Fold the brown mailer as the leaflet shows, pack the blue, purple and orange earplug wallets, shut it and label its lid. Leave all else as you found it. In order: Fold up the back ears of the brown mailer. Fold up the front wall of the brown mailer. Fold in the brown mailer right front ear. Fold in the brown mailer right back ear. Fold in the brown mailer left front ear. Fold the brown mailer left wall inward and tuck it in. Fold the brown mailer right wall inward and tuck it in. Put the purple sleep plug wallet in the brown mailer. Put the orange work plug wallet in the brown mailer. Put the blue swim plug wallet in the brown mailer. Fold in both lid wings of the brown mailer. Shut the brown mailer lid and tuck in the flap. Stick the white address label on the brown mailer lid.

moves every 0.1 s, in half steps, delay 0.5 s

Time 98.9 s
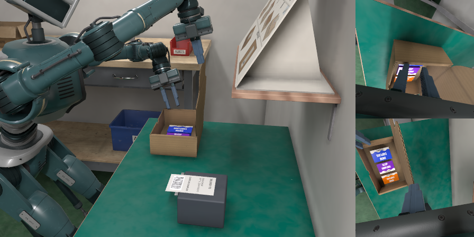C522 R519567525525597496595474484000e454541481 L496618563528586456595469499025e455586657

hold
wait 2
R500514500
R496526500
R487522500
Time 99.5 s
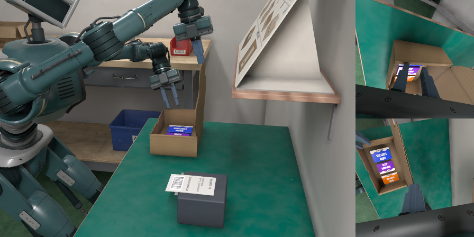C522 R520567526525597496595474484000e454541481 L496618563528585456595469499025e455586657

R477512502500500500500
R475516501
R475520501
R475522501
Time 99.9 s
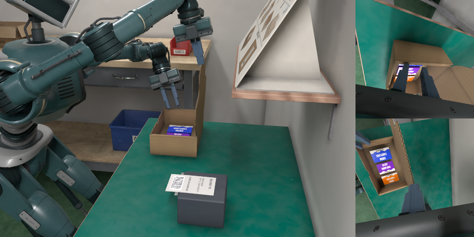C522 R519568526526597496595474485000e454541481 L496618564528585456595469499025e455586657

R475526501
R478528500498500499500
R479532501497500496500
R478540500498500495500
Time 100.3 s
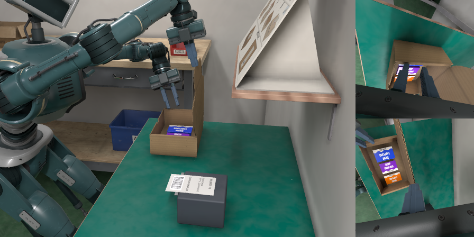C522 R514569527527596496595473485000e454541476 L496618564528585456595468499025e455586657

R475548501498500495500
R478554500498500495500
R482550500498500495500
R487548498499500493500e498508481
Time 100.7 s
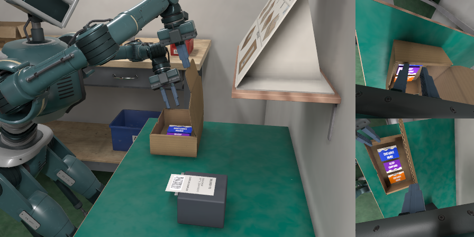C522 R508571528529595496594470485000e452541471 L496618564528585456595468499025e455586657

R494548499499502493500 Le500498500
R502548496499502493500
R506546496499500493500
R511544496
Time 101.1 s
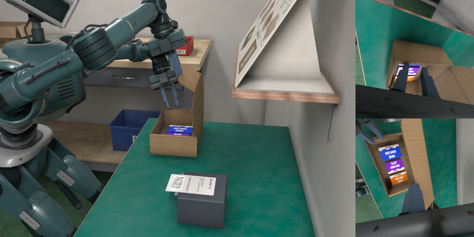C522 R502578529535593495592464486000e452542466 L496618564528585456595468499025e455587657

R513534495
R501508494
R480484486 L503508504504500500540
R462480455 L510476516510500498540
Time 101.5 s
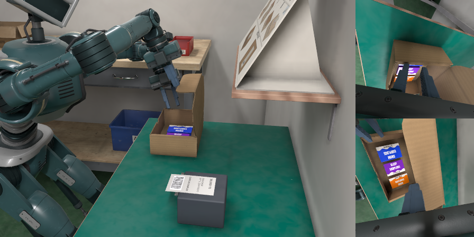C522 R500587529541591494590459486000e452544462 L496618564528585456595469499025e455586657

R451490421498502499540 L518446533518500495538
R458496402500500500540 L527438546526500492500
R475502395499500502540 L534452558533498491500
R502512393498500504540 L542462566536498490500
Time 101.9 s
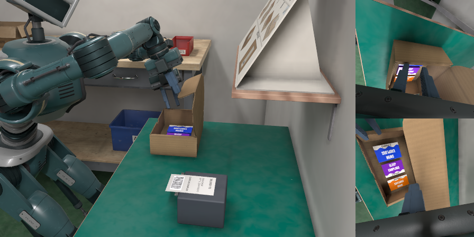C522 R501591528542590494589457486000e452546461 L496618564528585456595469499025e455586657

R525518397500500504540 L547464564536498490500
R547520407500500504540 L563462544528498491500
R566518423500500504532 L583462522520500494500e535470459
R589510454e513510510 L594466498512500497500e544472450
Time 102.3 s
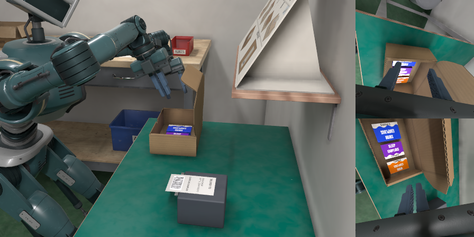C522 R492589511542590494589457486012e445546447 L501608571531590469594465494061e456581656

R602504482 L595470481e544480441
R598500498 L588476478e538484443
R581500501 L571482481
R548500501 L542490487
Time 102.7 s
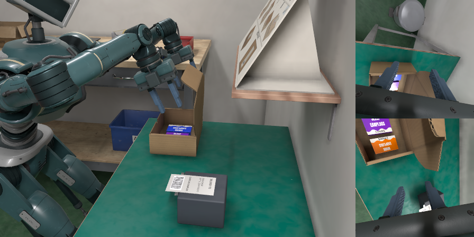C522 R498592489540592494591460486048e435553432 L513600583538592491591461487066e460576652

hold
hold
hold
hold
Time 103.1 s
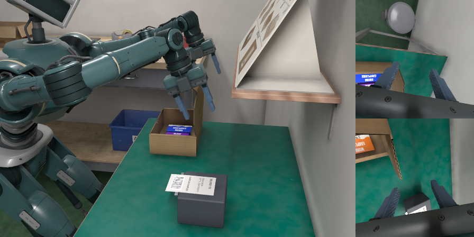C522 R518593485538592494591461486066e441554437 L532594580538592494591462485066e469570640

hold
hold
hold
R500498500
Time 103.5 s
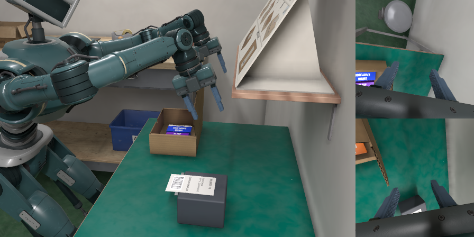C522 R522593485539592494591461486066e444555441 L536593578538592494591461485066e471570637

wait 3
R496502522499500502500 L495500487
R495502542 L491500473503498499500
R498500537497500501500 L492500474
R499500520 L494500484
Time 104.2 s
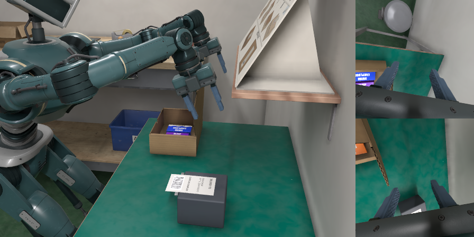C522 R522593485539592494591460486066e444555441 L536593578539592494591461485066e471570637

R494500522 L492500480
R490500522 L485500480
R484500524 L478500481
R479502525 L473502483
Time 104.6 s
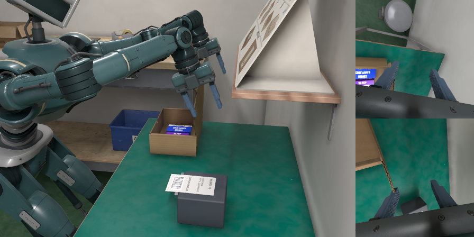C522 R522593489538592492591461486066e446554443 L535593576539592496591461486066e472569635

R477504520504502502500 L474504490496498503500
R478506514505502504500 L476506495497498505500
R479508512505502507500 L477508493498498510500
R480508515507502512500 L476508491496500513500
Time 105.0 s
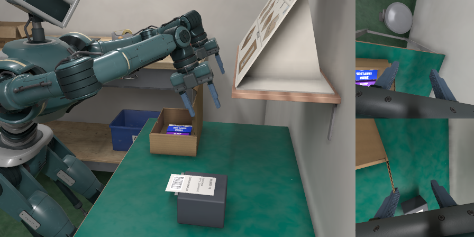C522 R520593490538592491591461488066e446554444 L533593576539592497591461484066e472569635

R480510519512500517500 L476510486493500519500
R480510524517500519500 L475510483491500524500
R482510529518498522500 L475510477489502528500
R486510533517494524500 L478510472489506528500
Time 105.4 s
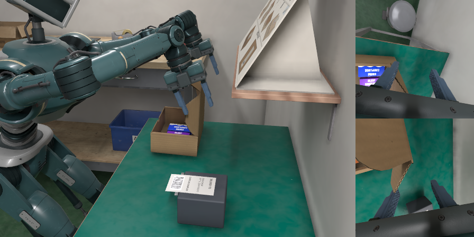C522 R515593493536593493592463487066e445553443 L527593574537593496592463485066e471570636

R492510536516486521500 L482510467491514524500
R497508539515478516500 L487508463491522518500
R500504538509472509500 L490506464493528510500
R503502535504470500500 L493502468495530502500
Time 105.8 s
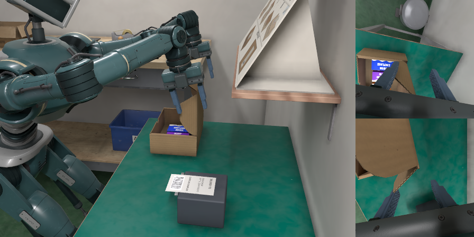C522 R511595498524597502596476484066e446555443 L522595571522597491596477486066e472570635

R503500530502468496500 L493498468497532496500
R503500526503470495500 L495498473496528494500e506494487
R503500517502482496500 L497498483497518496500
hold
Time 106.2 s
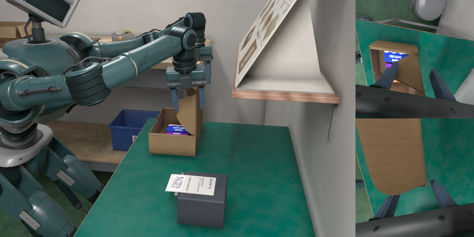C522 R509597505509599514600492495066e450558447 L518597564504599484596491475066e475572630

hold
hold
R488504497502498496500 L492504512496502498500
R477508493503496493486 L483508521495506496486
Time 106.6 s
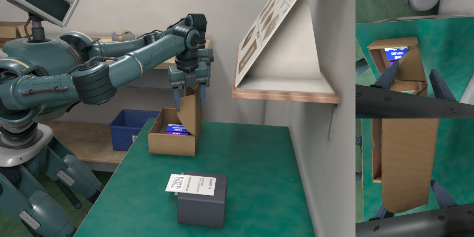C522 R510597511507598518598489517066e453559451 L517597558502598481588489454066e476572626

R476508495502498492500 L481508517497504492500
R481508498500500491480 L482510509498500490486
R478510500500502491500 L477512507497498492500
R468514502499502493500 L469514505498498495500
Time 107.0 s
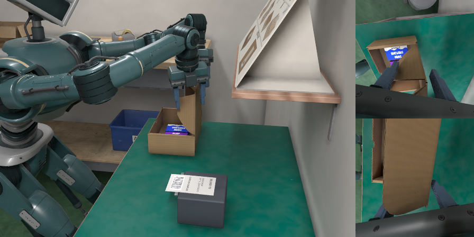C522 R510597512508598518598489518066e453559452 L517597558502598480587488453066e476572626

R466518506 L467516504500498496500
R469522505499500497500 L467520504500498496500
R471524506500502496500 L470524503500498496500
R471526506498502495500 L472526502500500496500
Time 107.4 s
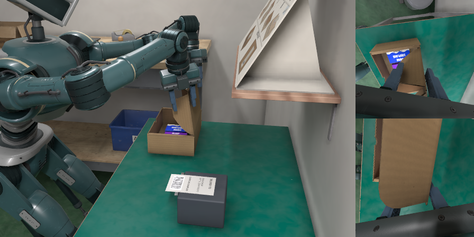C522 R505599511514597519596482520047e450560446 L513599561508597478586482452047e473574633

R475528506498500495500 L476528504500500496500
R479530503500500496500 L479530503498498495500
R480532504499502497500 L479532501
R483532503499502497500 L484530501499500497500
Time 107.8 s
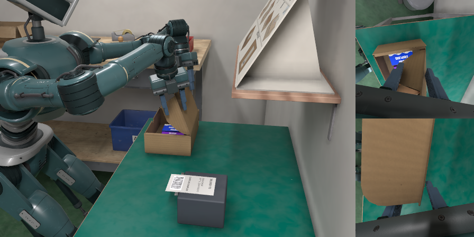C522 R498603512518597518596478519047e447561441 L506602563512597477585478453047e470577638

R490522502 L491520500
hold
hold
hold
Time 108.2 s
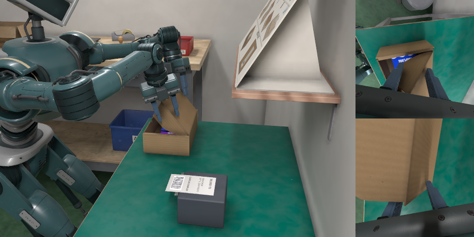C522 R493608513523596517595474518047e445563438 L501608563517596476585474454047e468580643

L505494504500498504504
L510488511500496509500
L514480518502490514500
L513474519504484520538
L493458510512480521500
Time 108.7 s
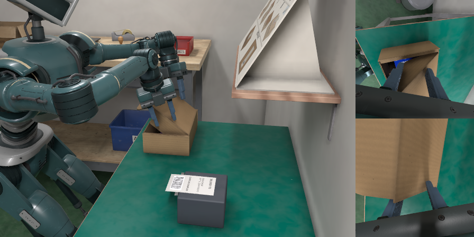C522 R491611513525595517594472518047e444564437 L499611563518595476584473454047e466582645

Re500500500 L470444499518478522535e523444466
L459444485521478521500e520426463
L458460471519480520500e518428458
L460496445519482520500e521434437
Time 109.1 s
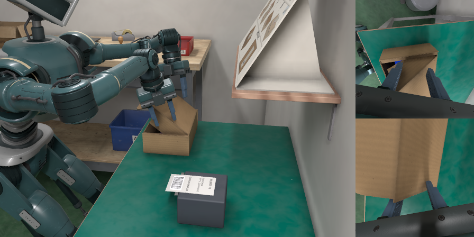C522 R491611513524595517595473518047e444564437 L500609566513597478588479457051e467581644

L464526427517484519494e524454427
L479546441510488511500e520490445
R503500499500500500503 L493550468505494504500
R502496496500504504500 L499534488
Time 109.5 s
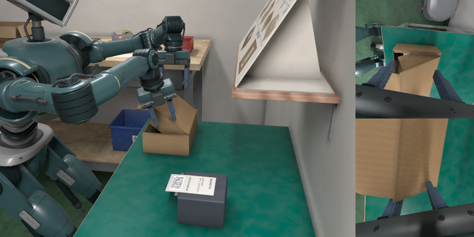C522 R491611513524595517595473518047e444564437 L496598566500599490595497470086e471570637

R501486489502510510500
R504480482504514515500
R509480477505518518535
R504490482509520518500
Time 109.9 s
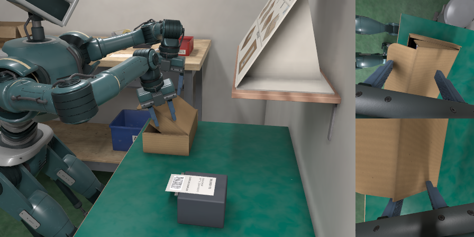C522 R491612513524596517595473518047e444564437 L488602553488599502598512483088e475561624

R497500488516520517500
R494508490519520516500
R495512493517520515500
R495526497516518512500
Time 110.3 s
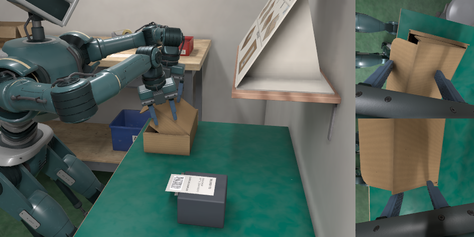C522 R491609511519597517597479511050e444564437 L488606552487599502598513483088e476563623

R495540502515516511500
R498550504508510506500
R501550507504504502500
R501542507e502514501
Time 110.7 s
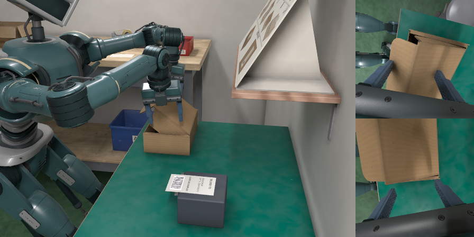C522 R491609508509596525600492495085e442566434 L488606552487599502598513483089e476563623

R501530503e500504500
R500518500
hold
hold
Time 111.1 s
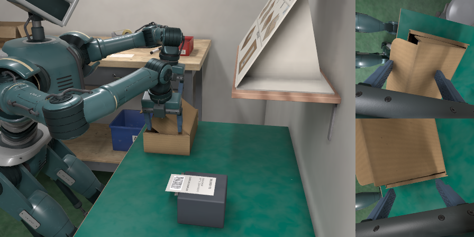C522 R490617508505594534599500483085e440572431 L488606552487599502598513483089e476563623

hold
hold
L505508504497498488500
L507514508496498476493
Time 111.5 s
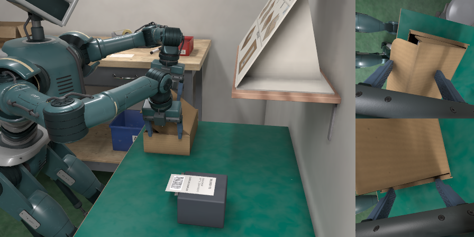C522 R490621509506593535598500483085e440573431 L488606552487599502598513483089e476563623

L508516506497500474500
L508514502496500476488
L510512498497498479500
L509510500498500481490
L510510498499500484500
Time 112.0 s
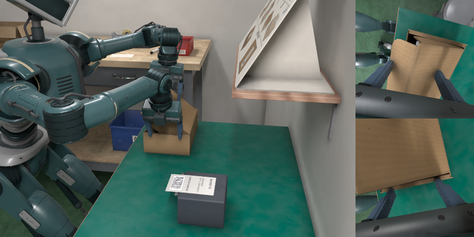C522 R490622509506593535598500483085e440573431 L488607553493600501599507484088e476563624

L507510499498500486490
L504514500497500488500
L496520500498500490500
L491526500498500490500
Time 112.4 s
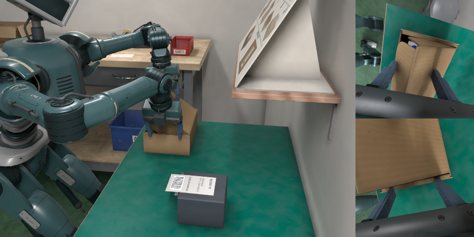C522 R490622509506593535598500483085e440573431 L490609553511599498598489484070e474563628

L490530502499500493500
L490528502500500500500
L490524502502500510503e502504496
L490520502503500517500
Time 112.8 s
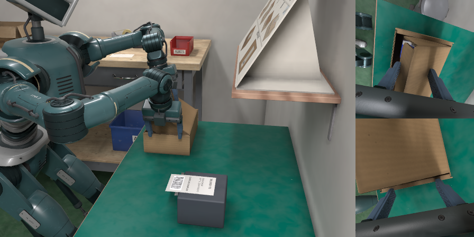C522 R490622509506593535598500483085e440573431 L491611553522597496596477484059e474563630

L493514501502500523509
L491512500505500527500
L491508500505500527500
L488510501504500524500
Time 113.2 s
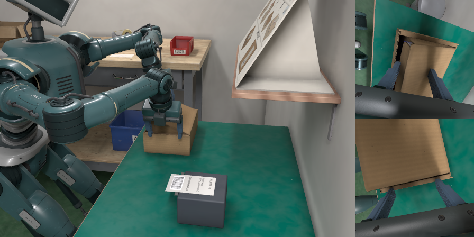C522 R490622509506593535598500483085e440573431 L489615553527596495595472484059e473565631

L486514502503500521509
L490514502503500517500
L498514499501500512500
L500516500501500507500
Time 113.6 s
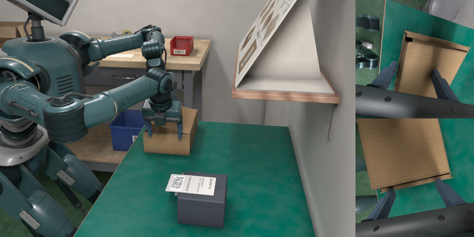C522 R490622509506593535598500483085e440573431 L487617553512599498598488484073e474566630

L500516500
L500512500
hold
hold
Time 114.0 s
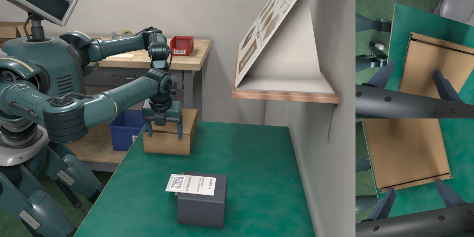C522 R490622509506593535598500483085e440573431 L485619554500600500599500484082e475568628

R501516498
R505516498 L504506500 B498500500
R511516496 L510504498 B495500500
R517516497 L517504497 B492500500
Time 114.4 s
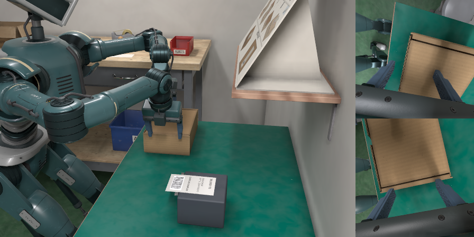C522 R490622509506593535598500483085e440573431 L485621554499600500599501484082e475569628

R522516495 L521504497 B490500500
R525516494 L524504496 B488500500
R528516493 L527504495 B487500500
R528516493 L529504496 B486500500
R527516495 L529504496 B486500500
R524516496 L524504496 B488500500
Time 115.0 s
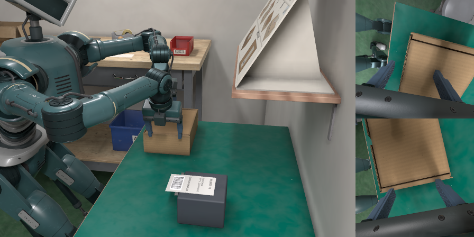C522 R490622509506593535598500483085e439573432 L485621554498600500599502484081e473569628

R520516496 L520504496 B490500500
R514516498 L515504496 B492500500
R510516498 L510504498 B495500500
hold
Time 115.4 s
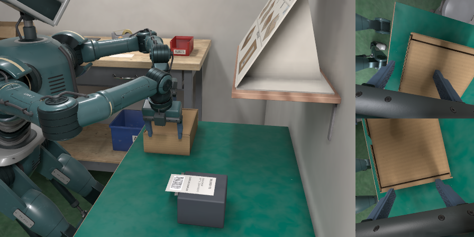C522 R490622508506593535599500483085e435574435 L485621554498600500599502484082e469570627

hold
R502496496500500500460 L504496500500500500460
R501468480502498492460 L516472499500500500460
R502442459502496481460 L533446496500500500460
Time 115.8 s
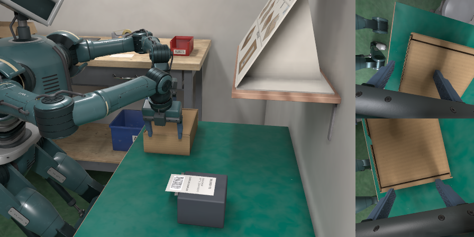C522 R490622508506593535598500483085e433574438 L485621554499600500599501484082e465570626

R498456426504494469460 L554446493500500500460
R497486399505492458465 L574466493500500500460
R499504386506492454500 L577478492501500498460
R498504388507490452500 L565482493499500497460
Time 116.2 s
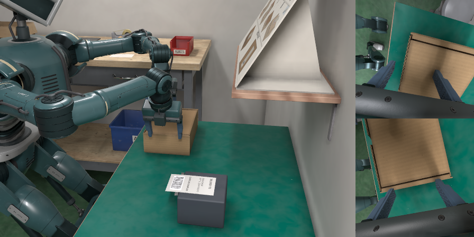C522 R490621508506593535599500483084e432574438 L485621554499600500599501484076e464570626

R495502389505490452500 L538490498
R495502389505490452500
R495502389507490452500
R495502389507490452500
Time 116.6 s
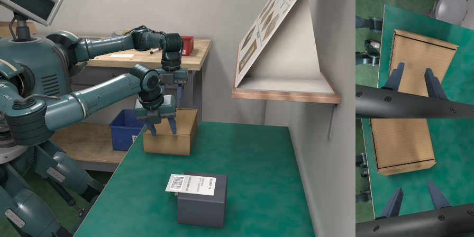C522 R490613493525589539597479487047e419574426 L496611553499600500599501484040e465566620

R495500394506490454500
R495500400505492456500
R494500402505492458500
R493500404505492458500
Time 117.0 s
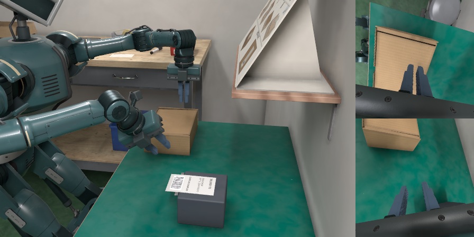C522 R489614469551573545584446492030e393579413 L505608552499600500599500484004e466565615

R500504420505492462500
R516516457504494473500e518534504
R524522487501498483500e522536504
Re513516502
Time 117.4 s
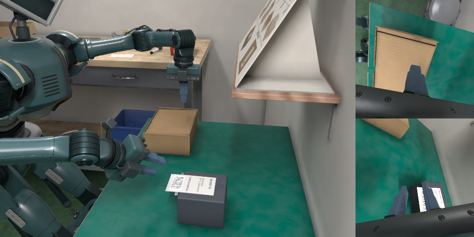C522 R488614446569550553562422493030e375580411 L505608552500600500599500484000e466565616

R504500502 L500500500
R499500502500500500500
hold
R500500500
